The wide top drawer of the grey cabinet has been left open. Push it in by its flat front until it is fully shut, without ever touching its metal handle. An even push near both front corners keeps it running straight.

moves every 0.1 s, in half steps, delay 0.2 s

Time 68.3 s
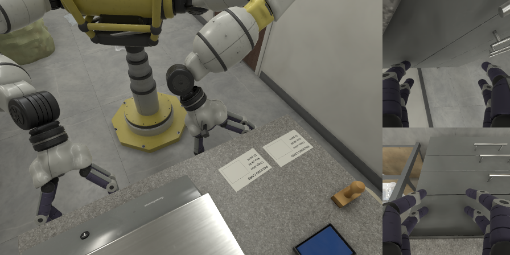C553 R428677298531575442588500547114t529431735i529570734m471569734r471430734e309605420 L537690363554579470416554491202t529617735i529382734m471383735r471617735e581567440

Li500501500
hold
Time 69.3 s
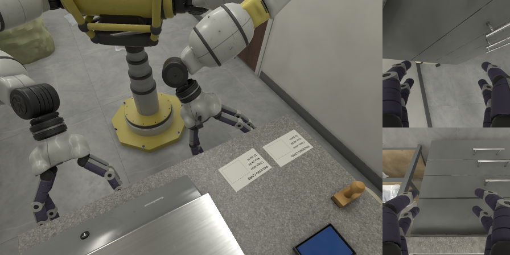C553 R421677311531574440589501546191t529390735i529606735m471606735r471392735e294602425 L531690376553578468416553491202t529617735i529384735m471383735r471617735e580564440

R476502549t500498499m500506499 L476502549
R488502526 L486500526
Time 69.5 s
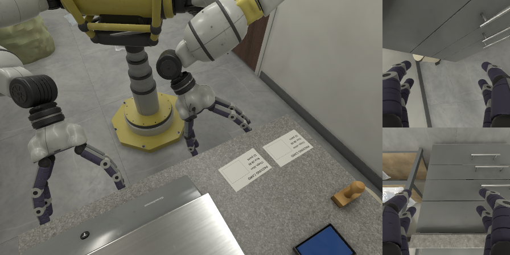C553 R416676320531573440589501546202t529385735i529613735m471613735r471386735e287601427 L526690385553578468416553491202t529617735i529384735m471383735r471617734e578563440

R495500509t500499500
L502502499
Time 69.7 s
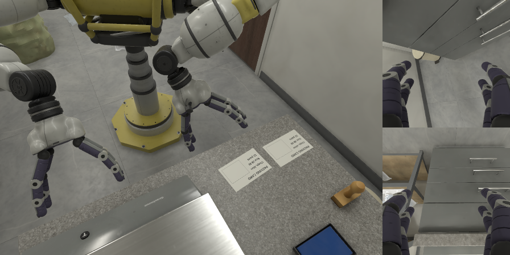C553 R415676324531574440589500546202t529384735i529616734m471617734r471383734e284600429 L524690389553578468416554491202t529617735i529384735m471383735r471617734e577562439

hold
R500500500 L501500502
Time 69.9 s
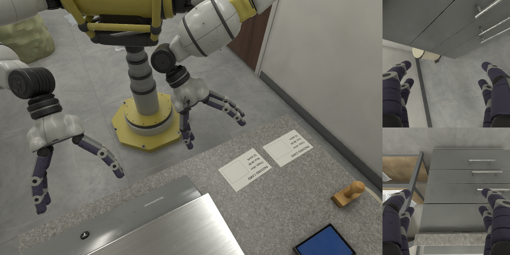C553 R414677325531574441589500547202t529383734i529617734m471617734r471383734e284600429 L524690389554578469416554491202t529617735i529384735m471383735r471617735e577562439

hold
hold
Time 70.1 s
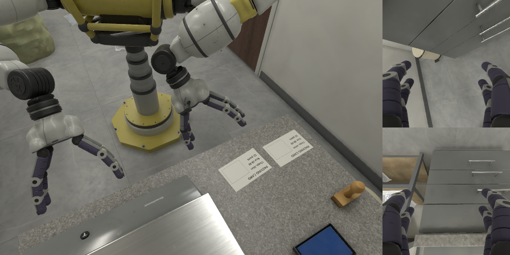C553 R414676324531575441588500547202t529383735i529617734m471617734r471383734e284600428 L524690390554579469416554491202t529617735i529384735m471383735r471617735e577562439

hold
hold
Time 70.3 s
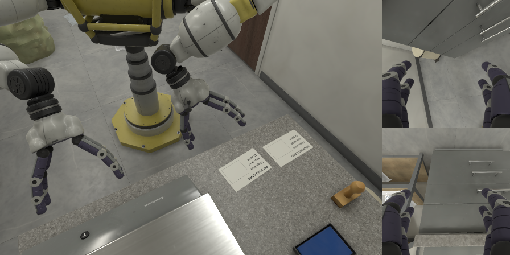C553 R414677324531575441588500547202t529383735i529617734m471617734r471383734e284600428 L524690390554579469416554491202t529617735i529384735m471383735r471617735e577562439

hold
hold
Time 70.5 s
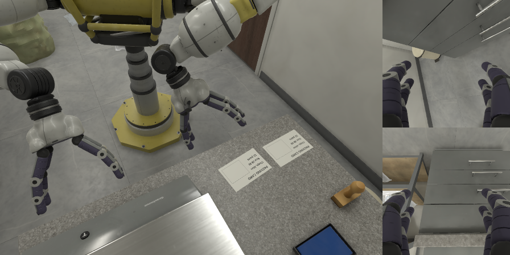C553 R414677325531575441588500547202t529383735i529617734m471617734r471383734e284600428 L524690390554579469416554491202t529617735i529384735m471383735r471617735e577562439

hold
hold
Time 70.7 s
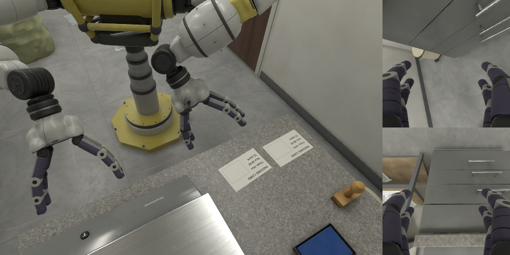C553 R414677325531575441588500547202t529383735i529617734m471617734r471383734e284600428 L524690390554579470416554491202t529617735i529384735m471383735r471617735e577562439

hold
hold
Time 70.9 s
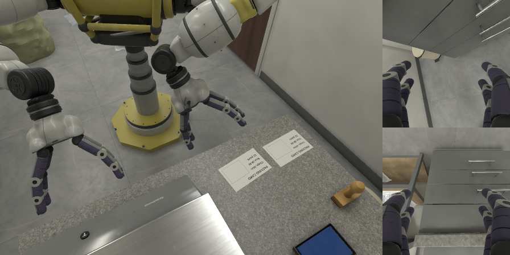C553 R414677325531575441588500547202t529383735i529617734m471617734r471383734e284600428 L524690390554579470416554491202t529617735i529384735m471383735r471617735e577562439

done
